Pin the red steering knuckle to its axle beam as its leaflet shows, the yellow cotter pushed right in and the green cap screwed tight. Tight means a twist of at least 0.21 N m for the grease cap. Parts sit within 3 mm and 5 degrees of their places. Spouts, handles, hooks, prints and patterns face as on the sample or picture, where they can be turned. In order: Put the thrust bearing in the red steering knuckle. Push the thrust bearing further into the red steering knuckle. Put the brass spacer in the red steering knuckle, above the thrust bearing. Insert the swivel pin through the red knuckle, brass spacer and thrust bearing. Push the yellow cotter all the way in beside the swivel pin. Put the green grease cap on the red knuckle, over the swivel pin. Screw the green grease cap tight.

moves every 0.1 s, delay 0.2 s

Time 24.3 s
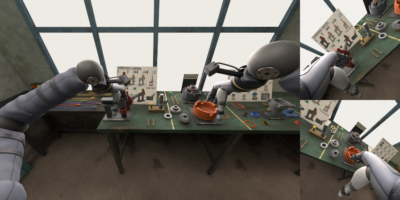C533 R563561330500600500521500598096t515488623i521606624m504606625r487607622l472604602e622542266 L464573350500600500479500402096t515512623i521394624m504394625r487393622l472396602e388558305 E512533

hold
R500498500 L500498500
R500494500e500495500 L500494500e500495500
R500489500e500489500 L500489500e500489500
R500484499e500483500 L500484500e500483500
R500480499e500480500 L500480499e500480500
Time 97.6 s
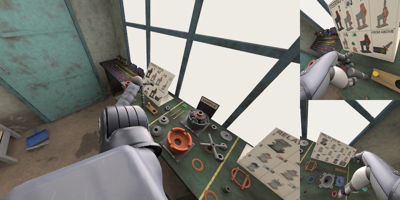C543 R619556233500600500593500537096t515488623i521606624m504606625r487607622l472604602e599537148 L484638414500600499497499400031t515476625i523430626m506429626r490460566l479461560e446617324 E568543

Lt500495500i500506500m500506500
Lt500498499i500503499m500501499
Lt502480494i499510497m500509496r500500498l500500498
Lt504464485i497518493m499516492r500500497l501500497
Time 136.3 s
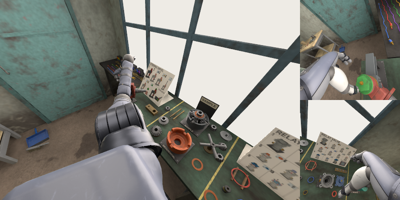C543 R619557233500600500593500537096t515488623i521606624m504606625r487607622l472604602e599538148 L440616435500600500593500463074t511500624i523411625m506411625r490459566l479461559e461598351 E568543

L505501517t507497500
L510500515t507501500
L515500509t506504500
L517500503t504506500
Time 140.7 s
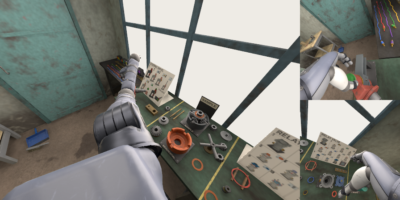C543 R619557233500600500593500537096t515488623i521606624m504606625r487607622l472604602e598537148 L451616440500600500593500463051t515486625i524421626m506421625r490460566l478461559e466595354 E568543

Lt500494499i500505499m500505499r500500499
Lt499506500i501498500m500499500r500500501l500500501
L500500500500501500500t499498500i500504500m500503500
L499499500500506500500t500498501i500504501m500504501
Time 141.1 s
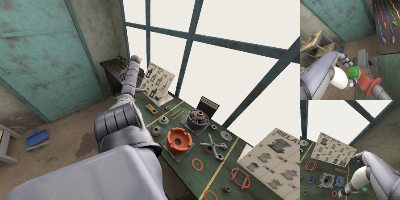C543 R619557233500600500593500537096t515488623i521606624m504606625r487607622l472604602e599538148 L452617435500600500593500463041t516480624i523424625m506424625r490460565l479461559e466599351 E568543

L499499500500512500500
L500500500500515500500t500496500i500505500m500505500e489506493
L500501500500514500500t500495500i500506500m500505500
L500501499500510500500t499500500i500506500m500505500
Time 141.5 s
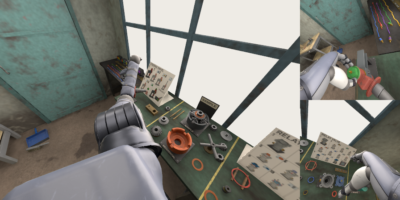C543 R619557233500600500593500537096t515488623i521606624m504606625r487607622l472604602e599538148 L452616435500600500589500455035t515478625i524428626m506428625r490460566l479461560e464601350 E568543

L500501499500507500500t499500500i500501500m500505500
L500501500500506500500t500491498i499505498m500504498
L500501499500507500500t502473492i498514496m500511496r500500498l500500498
L500501499500510500500t504458483i497521493m499518492r500500497l501500497
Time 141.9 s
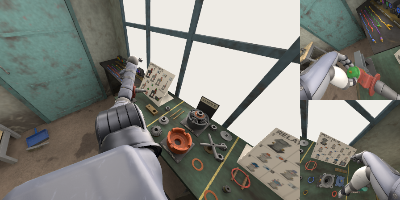C543 R619557233500600500593500537096t515488623i521606624m504606625r487607622l472604602e599538148 L452616435500600500581500441032t516478625i524431626m506432626r490460566l479461560e461603348 E568543

L500500500500512500500t503459482i497522493
L499500500499514499500t504457479i497524491m499520490r500500497l501499497
L499500500499516499500r500500497
L499501500500516500500l500500498
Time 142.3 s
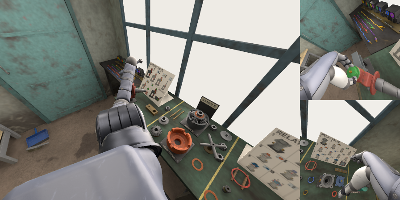C543 R619557233500600500593500537096t515488623i521606624m504606625r487607622l472604602e599538148 L452617435500600500572501430027t517474624i523433625m505433625r490460563l479461557e459604346 E568543

L499500500500516500500t503458480r500500497l500500498
L499500500500518500500
L499500500500520500500t502458480r500499497l500499498
L499500500500521499500
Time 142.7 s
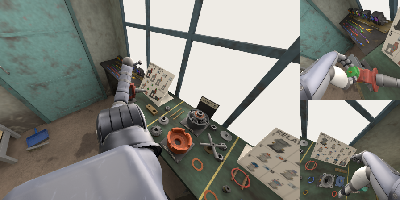C543 R619557233500600500593500537096t515488623i521606624m504606625r487607622l472604602e599538148 L452617435500600500553500415026t517474624i524433625m505433625r490460560l479460554e457606344 E568543

L499500500500520500500
L499500500500512500500r500499498l500499498
hold
hold
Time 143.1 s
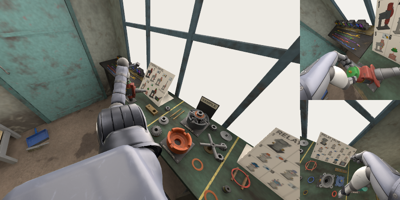C543 R619557233500600500593500537096t515488623i521606624m504606625r487607622l472604602e599538148 L452617435500600500525500403026t517474624i524433625m505433625r490459558l478459552e454607341 E568543

L499500500499511500500r500498499
L499500500499521500500
L499500500500525500500
L499500500500525500500
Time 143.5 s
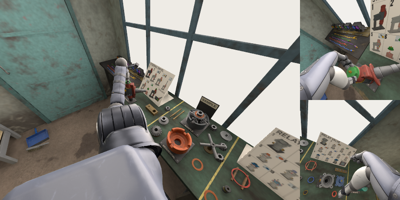C543 R619557233500600500593500537096t515488623i521606624m504606625r487607622l472604602e598538148 L452617435500600500516500401026t516474624i524433625m505433625r490458556l478458551e453606341 E568543

L499500501500524500500
L499500501500523500500
L500500501500522500500t500458479m501520491
L500500500500520500500
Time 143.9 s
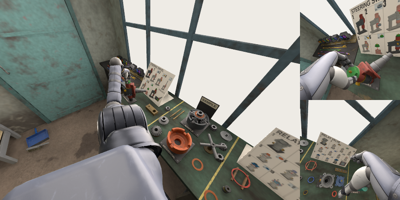C543 R619557233500600500593500537096t515488623i521606624m504606625r487607622l472604602e599538148 L452617435500600500479500402026t518474624i524433625m505433624r490457556l478458551e450604342 E568543

L500500500500513500500
Lt498458479
hold
hold
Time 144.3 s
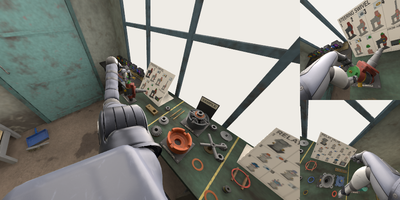C543 R619557233500600500593500537096t515488623i521606624m504606625r487607622l472604602e599538148 L452617435500600500455500411026t520474624i524433625m506433625r490457556l478458551e448600344 E568543

Lt496458479m499519491
L501500500500502500500
L501500500500510500500
L500500500500519500500t495458480
L500500501499524500500
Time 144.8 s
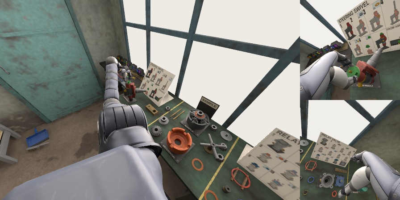C543 R619557233500600500593500537096t515488623i521606624m504606625r487607622l472604602e599538148 L452617435500600500454500411026t519474624i523433625m505433625r490457556l478458551e448600344 E568543

L501500500499525500500
L501500499500524500500t489458479
L502500498500523500500t485458479
L502500498499523500500
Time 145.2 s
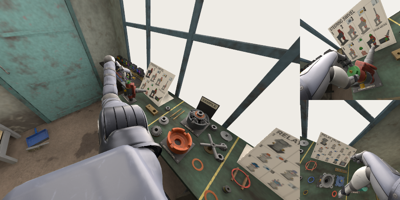C543 R619556233500600500593500537096t515488623i521606624m504606625r487607622l472604602e599538148 L452617435500600500430500429024t527473624i522433625m503436624r490457556l478458551e447593348 E568543

L502500497499523500500
L502500496499516500500
L502500496499508501500t488459480i499528491m502517492
hold
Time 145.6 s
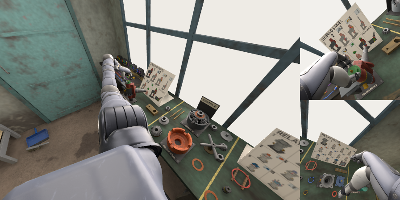C543 R619556233500600500593500537096t515488623i521606624m504606625r487607622l472604602e599538147 L452617436501600501412501452020t534470623i521432625m503439624r490457556l478458551e448583353 E568543

hold
Lt491460481m503516491
Lt489470488i499518494m503508494r499501502l500501501
Lt485495500i500500499m503492500r500502505l501502505
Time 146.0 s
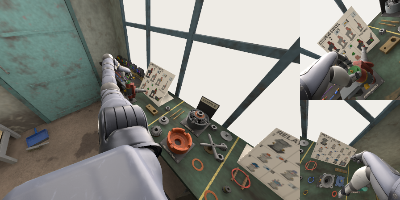C543 R619556233500600500593500537096t515488623i521606624m504606625r487607622l472604602e599538147 L452617436501600502410502456017t536470622i522433626m502442624r490457556l478458551e448582353 E568543

Lt483516503i500488500m502481501r500504507l501502508
L503500494t481521502i500486499m502479501r500502507
Lt480523502i501487500m503479501r500501505
Lt486511499i500495500m502491500l500500502
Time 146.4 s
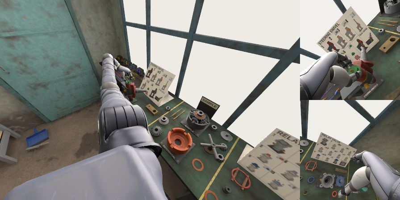C543 R619556233500600500593500537096t515488623i521606624m504606625r487607622l472604602e599538147 L452617436501600501410501457023t536470622i523429626m503435624r490459560l479461555e448581353 E568543

Lt494501500m501498500r500500502
Lt498497500i500502500m500503500
hold
L500498499t501504500i500496500m500496500
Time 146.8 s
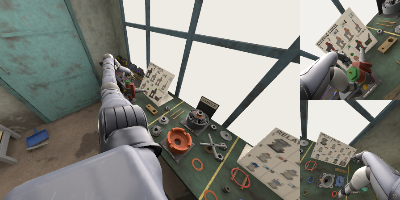C543 R619557233500600500593500537096t515488623i521606624m504606625r487607622l472604602e599538148 L452617435500600500409500458058t514490624i523418625m507417625r490460565l478461559e448581354 E568543

L500494500t501508500i500492500m500492500
L500489500
L500483499t500504500
L500479496
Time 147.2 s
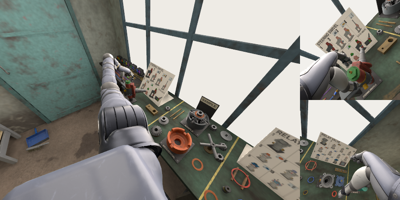C543 R619557233500600500593500537096t515488623i521606624m504606625r487607622l472604602e599538148 L452616435500600500409500458062t515491624i523415626m506415625r490460566l478461560e448581354 E568543

L503480487
L505483476
L506486468e491529483
L507487465e488526480
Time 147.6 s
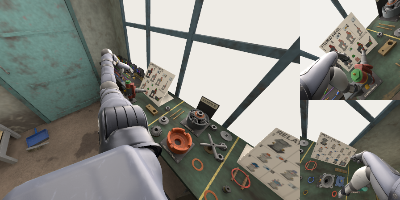C543 R619557233500600500593500537096t515488623i521606624m504606625r487607622l472604602e599538148 L453608433500600500409500458069t515495624i524411625m506411625r490460566l478461560e447582353 E568543

L507488464e484520478
L507489467e482514479
L505492475e485508484
L503495484e490504490
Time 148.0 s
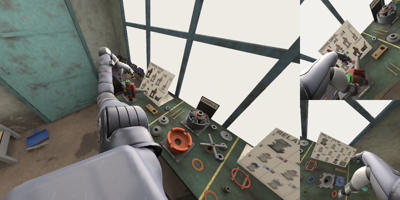C543 R619557233500600500593500537096t515488623i521606624m504606625r487607622l472604602e599538148 L456602418500600501409500458069t515495624i524411625m506411625r490460566l478461560e442593345 E568543

L502497493
hold
L500500500
hold
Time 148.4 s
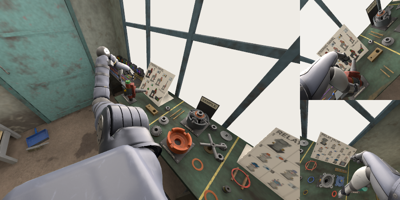C543 R619556233500600500593500537096t515488623i521606624m504606625r487607622l472604602e599537148 L457599411500600500409500458069t515496624i524411625m506411625r490460566l478461560e437595340 E568543

hold
hold
hold
hold
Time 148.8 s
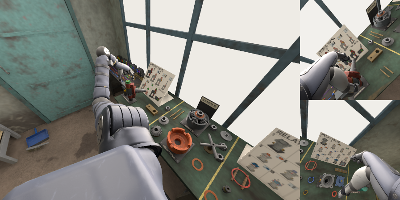C543 R619556233500600500593500537096t515488623i521606624m504606625r487607622l472604602e599537148 L457599410500600500409500458069t515496624i524411625m506411625r490460566l478461560e437595340 E568543

hold
hold
hold
hold
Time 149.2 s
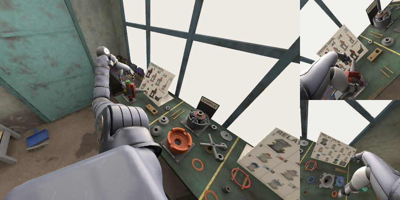C543 R619556233500600500593500537096t515488623i521606624m504606625r487607622l472604602e599537148 L457599410500600500409500458069t515496624i524411625m506411625r490460566l478461560e437595340 E568543

done
